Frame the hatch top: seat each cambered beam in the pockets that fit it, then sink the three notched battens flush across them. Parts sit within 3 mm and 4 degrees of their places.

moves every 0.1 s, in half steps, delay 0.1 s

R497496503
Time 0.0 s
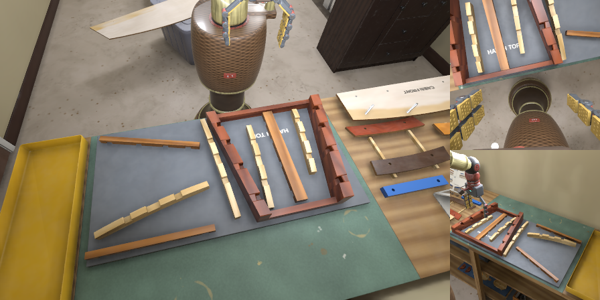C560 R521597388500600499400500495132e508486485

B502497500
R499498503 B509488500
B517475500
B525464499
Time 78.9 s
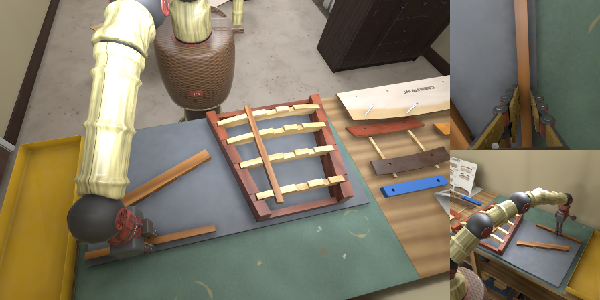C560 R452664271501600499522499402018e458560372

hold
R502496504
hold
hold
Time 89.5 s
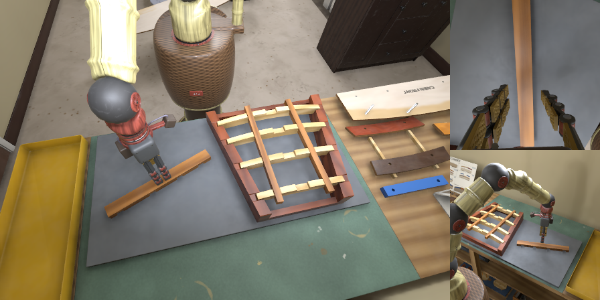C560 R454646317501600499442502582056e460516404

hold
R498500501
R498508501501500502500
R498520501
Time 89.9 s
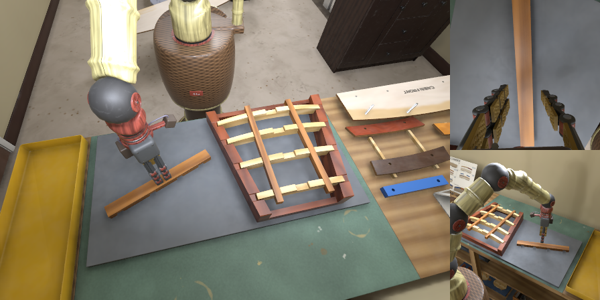C560 R454647317501600499442501582056e460516404

R500540500
R500554500
R498560501
R498550501498502501468
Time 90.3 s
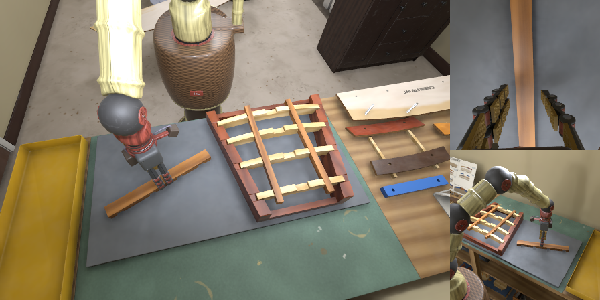C560 R454657317500600500442500582056e460520400

R499536503
R502518504498500501500
hold
hold
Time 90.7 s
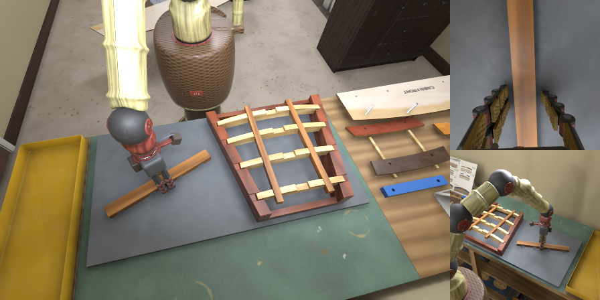C560 R454664317500600499443501582055e460524397

hold
hold
hold
R498482501
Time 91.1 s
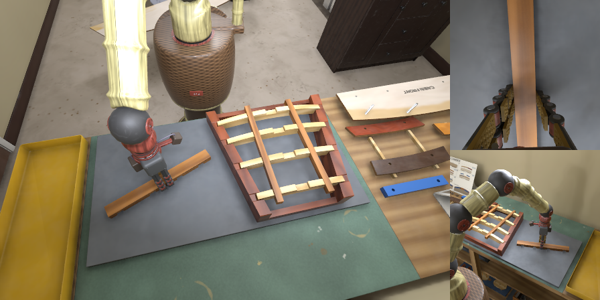C560 R454664317500600499443501582036e460524397

R501464502
R513438505500496500500
R529418512500490500500
R548412517500482500500
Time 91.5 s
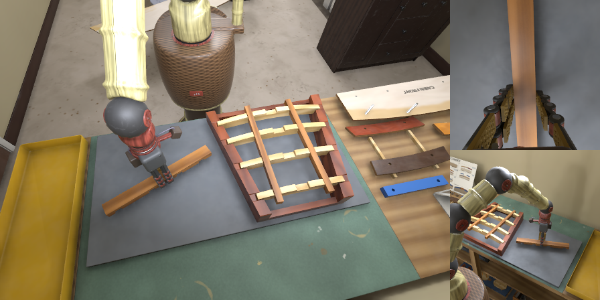C560 R456655317500600499441501581035e460521400

R566420523500476500500
R581434523502472499500
R588444524502468499500
R593464527502466499500
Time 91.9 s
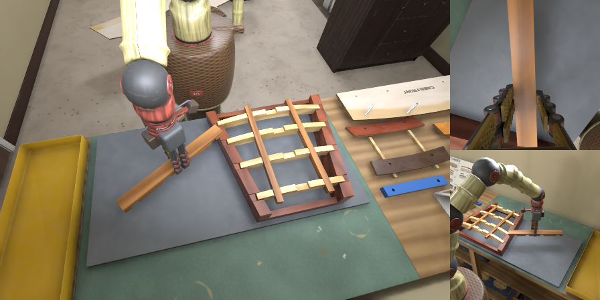C560 R470640322500600499427501569035e467511409

R599482531500464500500
R602494532500464500500
R602496532502464499500
R599498531501462497500
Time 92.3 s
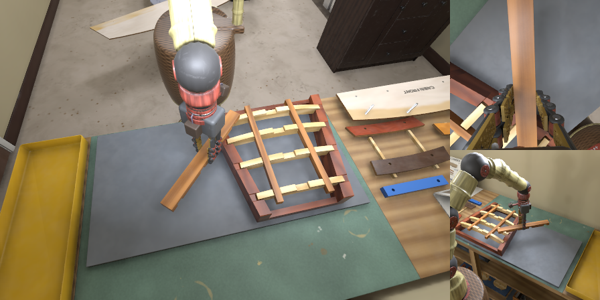C560 R492637328499600499412500547035e476508415

R598496529499462498500
R598496529499464498500
R601494530499464498500
R601496530501464497500
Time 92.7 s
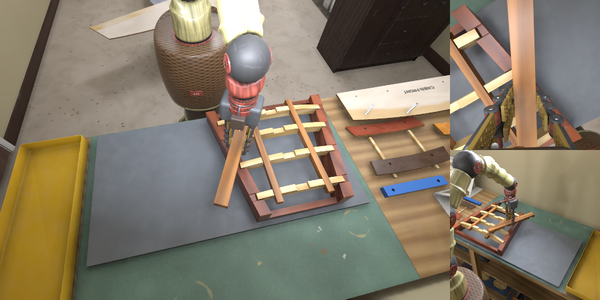C560 R514637334499600499402500521035e485507417

R600496528502464499500
R600496528500464500500
R596498530499464498500
R584502526499468498500
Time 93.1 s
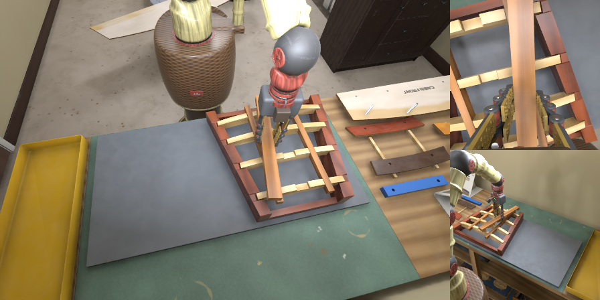C560 R539637341499600499400499491035e497509419

R564504519501476497500
R535510512501486497500
R513514505499494498500
R501510502
